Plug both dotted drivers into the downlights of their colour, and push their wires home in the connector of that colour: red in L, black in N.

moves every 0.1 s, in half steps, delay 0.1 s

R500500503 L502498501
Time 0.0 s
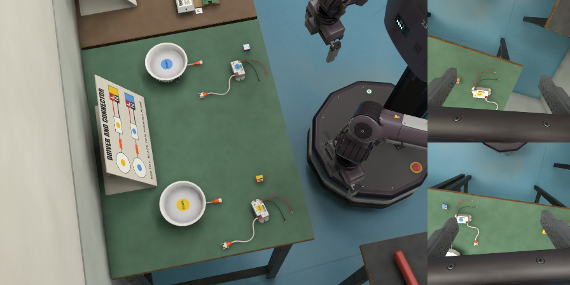C569 R560846456500600500542500409110e588758531 L570871371500600500542500409110e642787357

B503500496
R503498503 B512498485
B523497472
L492502504 B533495461
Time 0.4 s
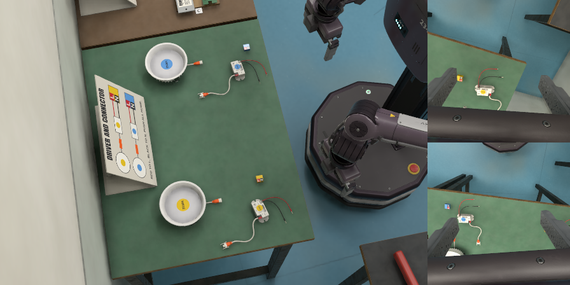C569 R558846458499600500539500408110e587758532 L565870372499600500539500408110e637787356

B539494453
B541493449
B540494451
B535495458
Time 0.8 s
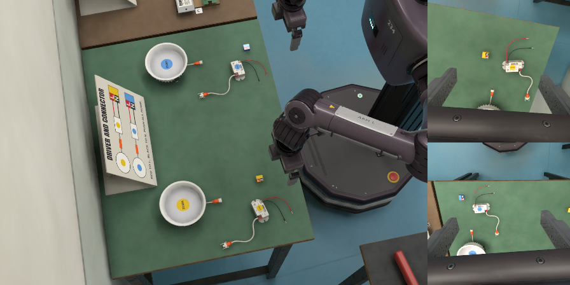C569 R539847466501600500527500404110e580758536 L535871380501600500527500404110e605787356

B526496467
B516497480
R509498502
hold
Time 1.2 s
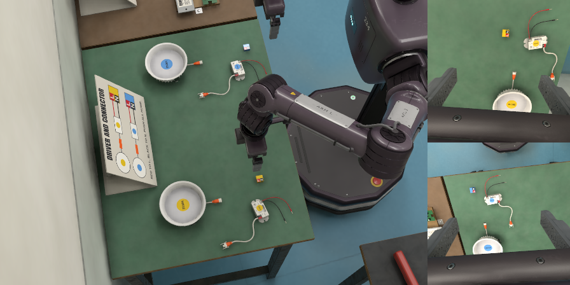C569 R527846475500600500516500401110e575758541 L514871391500600500516500401110e581787357

hold
hold
hold
hold
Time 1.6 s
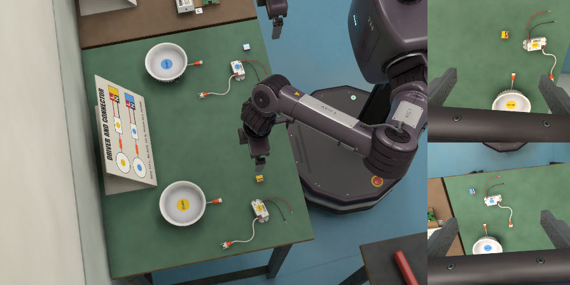C569 R528846475500600500517500401110e575758540 L516870390500600500517500401110e581787357

hold
hold
hold
hold
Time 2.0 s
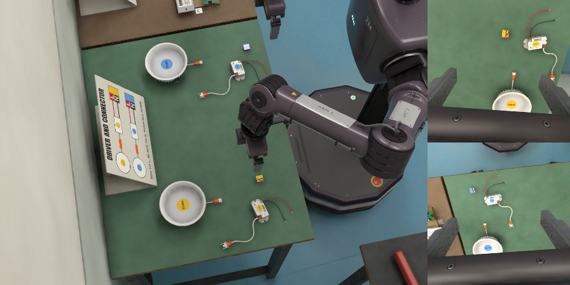C569 R527846475500600500517500401110e575758540 L515871390500600500517500401110e581787358

R493512499500516500496e474508497 L503506515496512499495
R484526497500532500489e447518498 L500514531491526498485
R473538496500548500500e423530502 L501522550487542500500
R467546496500564500481e410542499 L502530564483554502474
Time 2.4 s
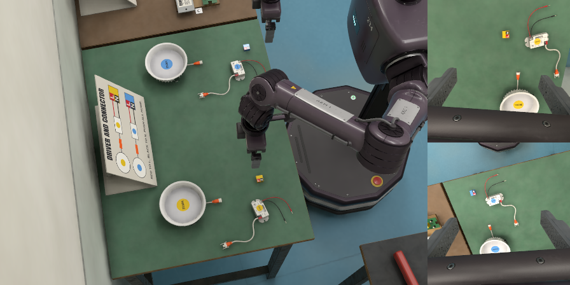C569 R526849474500600500505500400110e569760540 L515872393501600497507497400110e578786360

R468552495500570500500e423540493 L505532569481558505500
R468552492499568502485 L505530569482560506484
R469550490499568502500 L507530568482560509500
R469550490499570502493 L507532568484560510489
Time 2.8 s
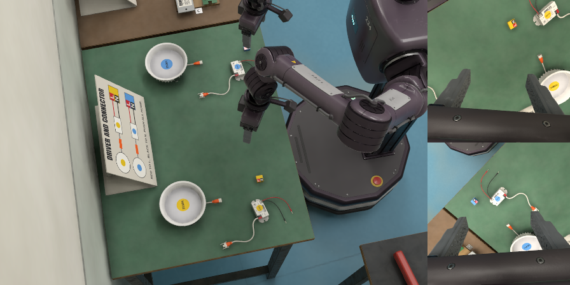C569 R517862472501600500449500414084e553768539 L515880409492598483459481411074e570783370

R466550490500570500500 L504532568485560511500e467492556
R466552490500570500492 L504532568486560514490e470492555
R468552492500568503500 L505532566487560515500e472498550
R468552492500568503493 L505532566490560515489e475504546
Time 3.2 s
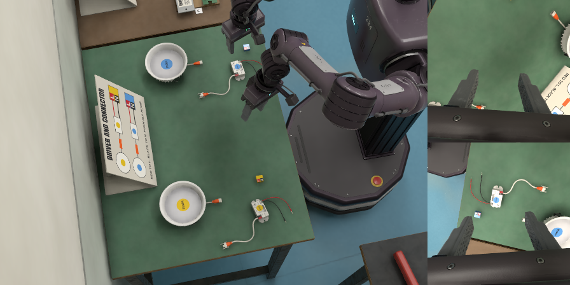C569 R509874470501600500412501453069e542776535 L516888424474594479426466442053e562781382

R468550489500570500500 L505532566493560518500e477508541
R468550489500570500492 L505532566495560519490e477512538
R466552490499568502500 L505532566496560520500e477516531
R466552490499570502493 L504532568498560519489e478520523
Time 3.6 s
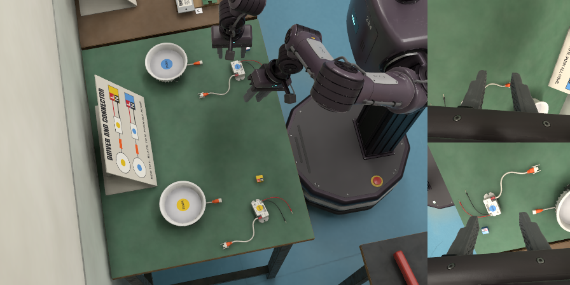C569 R502884468501600500400501498054e534785531 L516894437456589488414454477032e557782392

R466550490500570500500 L504532568500560518500e478524511
R468550489502568501492 L505532566503560521490e480528499
R468550489500568503500 L506532565506560518500e479546469
R468550489499570502493 L506532565507560516489e477572434
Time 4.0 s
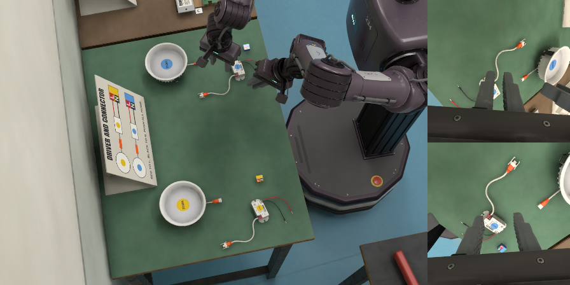C569 R493898466501600500417500555039e527796526 L517903455442580516423440522011e552787397

R466552490500570500500 L502530564510556516500e481584425
R468552489500568500495 L500530560510550516500e487584437
R473550488499558502500 L497526554507534511500e487574466
R480550489500546503500 L495522550505518504500e485564490
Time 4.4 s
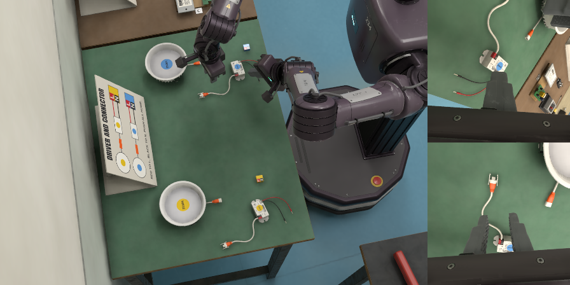C569 R485909463501600500456500590027e522807522 L517910468445572542444431545000e548804384

R492550488502528501500 L496520549e483560504
R501548483500510500500 L494520545e484556510
R503538484 L496516533502500501500e486542517
R503526490 L499512523
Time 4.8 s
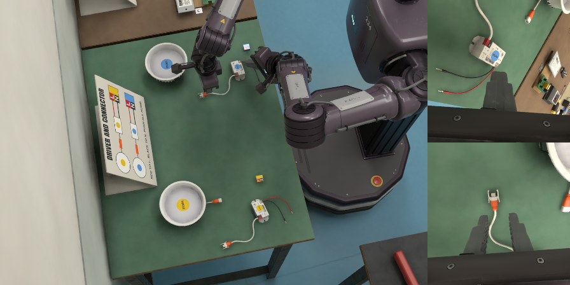C569 R483921460501600500473500596027e521817516 L515915479447571546446430546000e544817385

R505512494 L500504513
hold
hold
hold
hold
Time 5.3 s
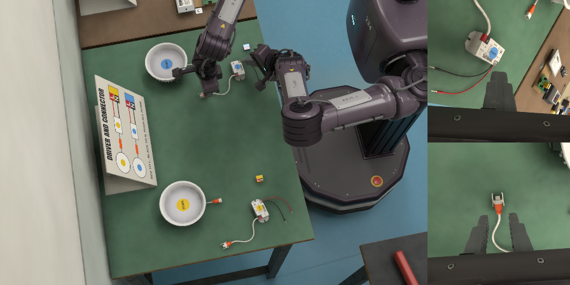C569 R484923459500600500473500596027e520819514 L515916481447570547447429546000e543819387

L503500500
hold
R503498503
L503498500
hold
R503498500 L503498500
hold
R503500500 L498502499
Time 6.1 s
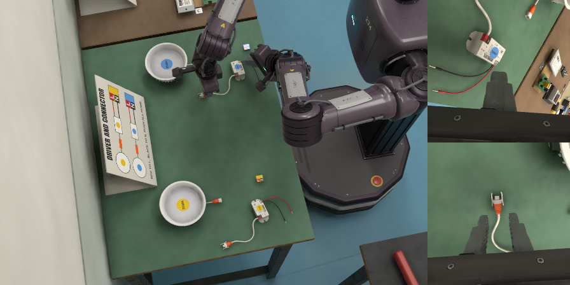C569 R484923459500600500473500596027e520819514 L515916481447570547447429546000e543819387

R504504501 L493506496
R503512503 L485512493e501516493
R503518503 L478518489e503528484
R503520500 L478522489e504538480
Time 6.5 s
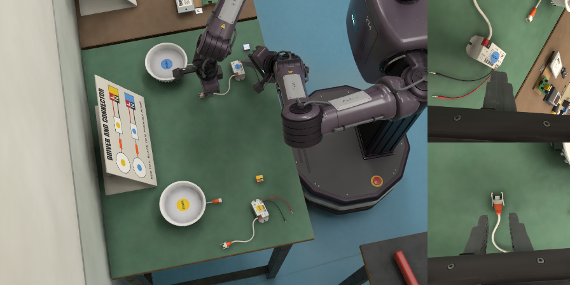C569 R484925459500600500473500596027e520820514 L513918480447571547447429546000e543821386

R503520500 L487520494e501534486
R504520501 L494518498e500528490
R503514503 L498512499e503524490
R503506503 L503506500e502516491
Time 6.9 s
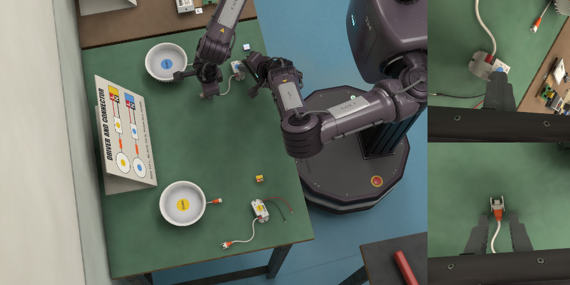C569 R484929459500600500473500596027e520823513 L510922478447570547447429546000e544828383

L503502500e501508496
Le501504498
hold
R502502501500500500496
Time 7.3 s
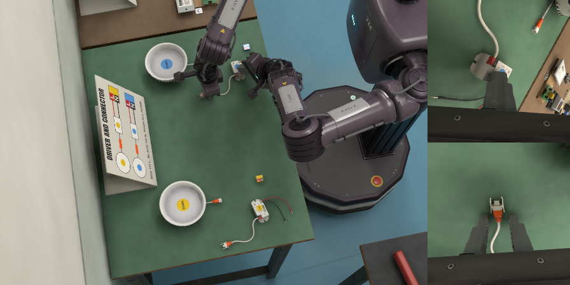C569 R484930459500600500473500596027e520823513 L509923478446570547447429546000e545830381

hold
L503502500498500499500
hold
hold
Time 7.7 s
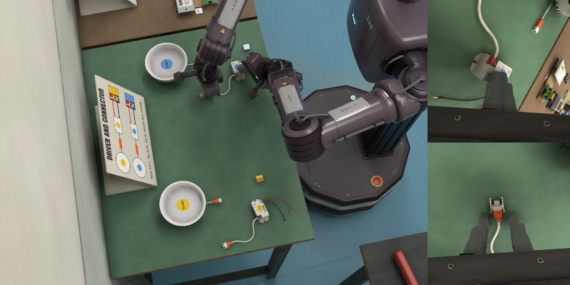C569 R484930459500600500473500596026e520823513 L509923478446570547447429546000e545830381

R504502501500500500496
hold
R504502501500500500496
hold
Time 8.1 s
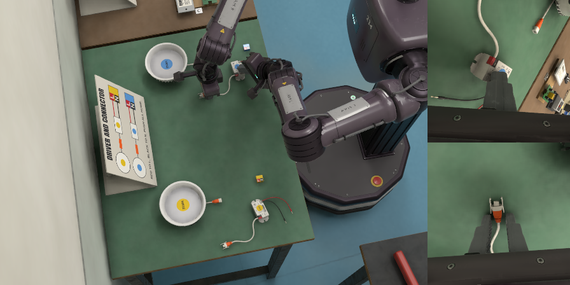C569 R484930459500600500473500596019e520823513 L509923478446570547447429546000e545830381

R504502501500500500496
hold
R502502501500500500497
hold
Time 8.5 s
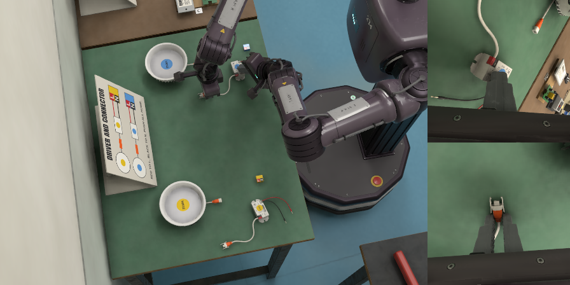C569 R484930459500600500473500596011e520823513 L509923478446570547447429546000e545830381

hold
hold
R502502501500500500497
hold
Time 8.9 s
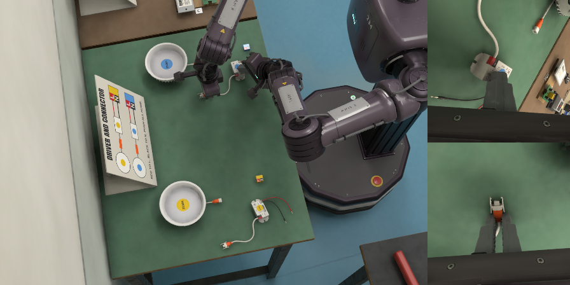C569 R484930459500600500473500596008e520823513 L509923478446570547447429546000e545830381

hold
R504496501
R506490505
R509482515
R510480529500502500500
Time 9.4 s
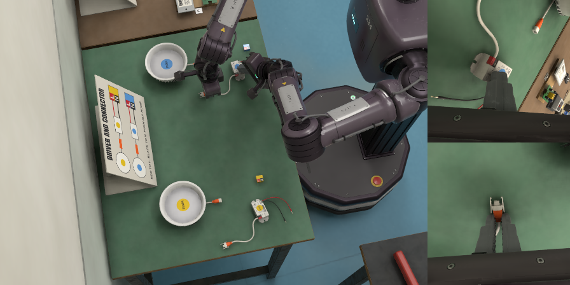C569 R485929460500600500472500596008e520822514 L509923478446570547447429546000e545830381

R512486549500504500500
R513496565500506500500
R514500571500506500500
R514498571500506500500
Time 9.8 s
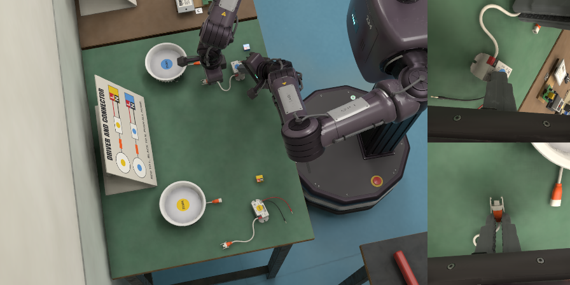C569 R487927469500600500475500597008e520819525 L509923478446570547447429546000e545830381

R514498571500506500500
R512500567501506498500
R508506550
R503510531
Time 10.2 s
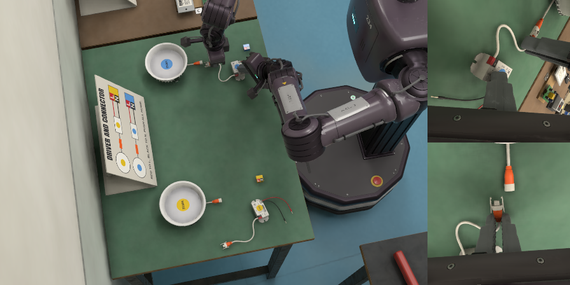C569 R489927485500600500480500598008e522817539 L509923478446570547447429546000e545830381

R500510516
R498508506
hold
R501500498
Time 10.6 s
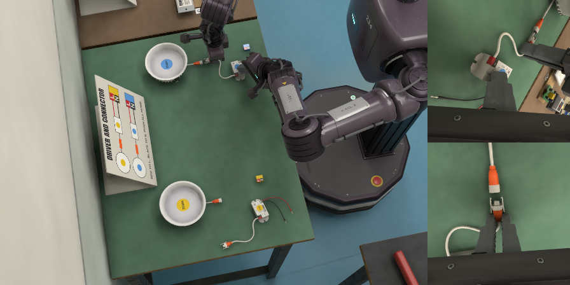C569 R489930489500600500480500598008e522818542 L509923478446570547447429546000e545830381

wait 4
R501500498500502500500
hold
R498500499500500497500
R498500499
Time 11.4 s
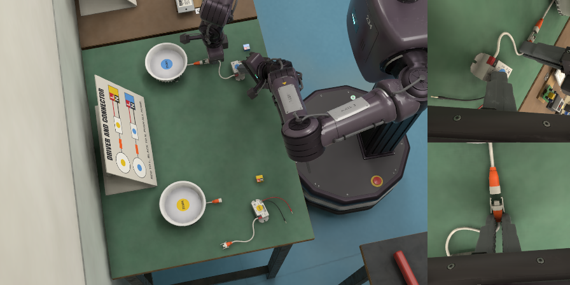C569 R489930489501600500481500598008e522819541 L509923478446570547447429546000e545830381

R494500498
R491500498
R491498498e496510492
R490498500e498514496
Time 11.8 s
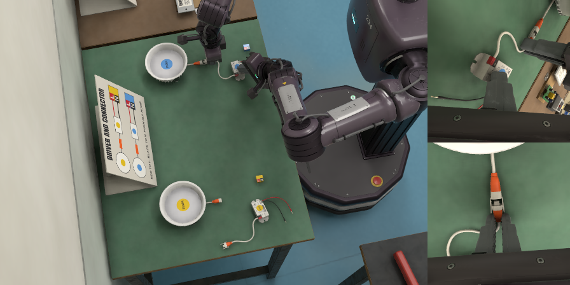C569 R487930488502600500481500598008e522819540 L509923478446570547447429546000e545830381

R490500500e498510493
R493498499e498506490
hold
R503500500
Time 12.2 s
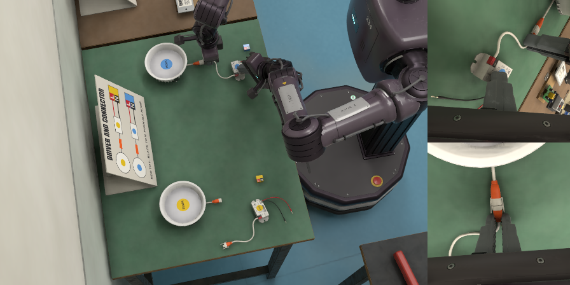C569 R485930488502600500481500598008e522821539 L509923478446571546447429546000e545830381

R510498500
R512498502
hold
hold
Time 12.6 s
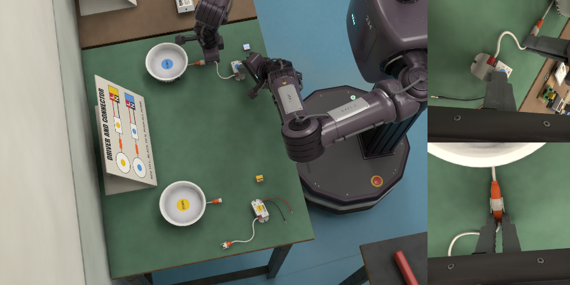C569 R486930488502600500481500598008e522821540 L509923478446570547447429546000e545830381

hold
R503498500500500500516
hold
hold
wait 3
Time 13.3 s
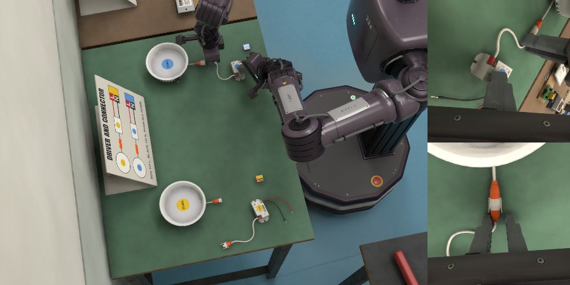C569 R486930488502600500481500598024e522821540 L509923478446570547447429546000e545830381

R503496500
R503488500
R503478500 L500502500
R503468503 L497502500
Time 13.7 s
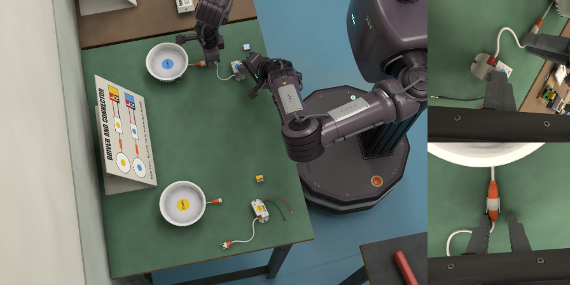C569 R486929488502600500481500598024e522820540 L509923478446570547447429546000e545830381

R503468503 L491502498
R502476501 L483502496
R501484498 L483502496
L488502495
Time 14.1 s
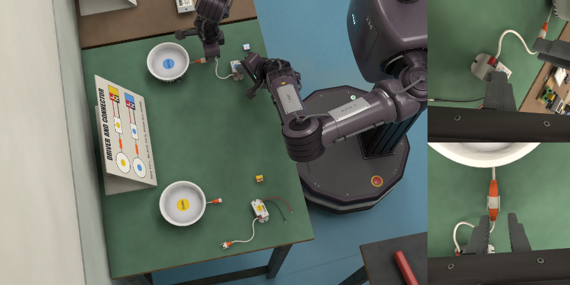C569 R486923489501600500481500598024e523817542 L507923478447571547447429546000e545830381

R498490490500502500500 L495496496
R489478473500506500500 L497488497
R477460450502510501500 L499470494500506500500
R466446431502512501500 L504448485500518500500e512452476
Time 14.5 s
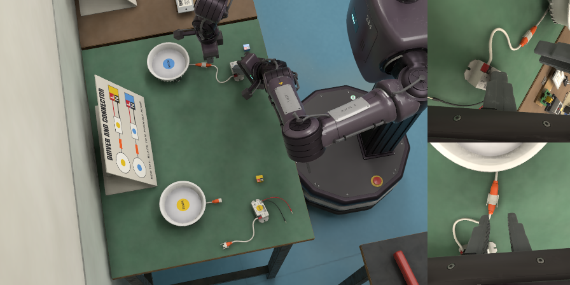C569 R484920486502600500483501599024e522816540 L505922478447571546447429547000e545829381

R459450414499516502503 L508442475500532500500e524444458
R455468406500518503500 L508450465500548500500e539470437
R461486416502516501500 L506466464502550501500e538488441
R468494432500514503500 L505484468502540501500e526496462
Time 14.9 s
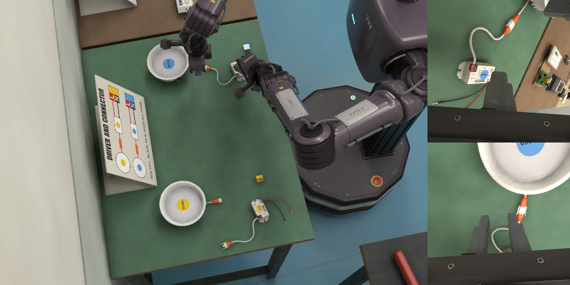C569 R475910468501600500495500600024e520815521 L506912473459571557459430558000e551820371

R482498459499510502500 L504496483500524500500e514508480
R495500488 Le505508491
R500498503 L502498504500502500500
hold
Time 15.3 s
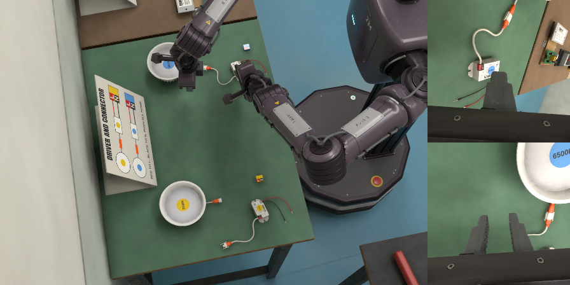C569 R470910457501600500502500600027e521817508 L507910468471571565472429565000e555820365

hold
hold
hold
hold
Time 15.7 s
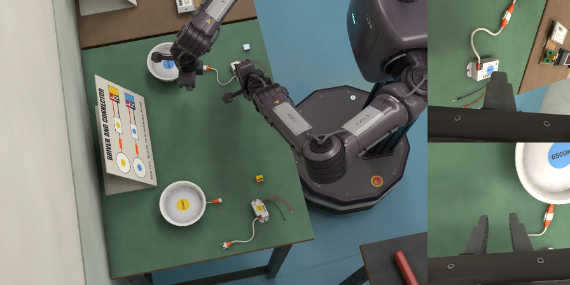C569 R470910458500600500502500600027e521817508 L507910468472570565472429565000e555820365

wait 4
R505500504 L502498504
hold
hold
hold
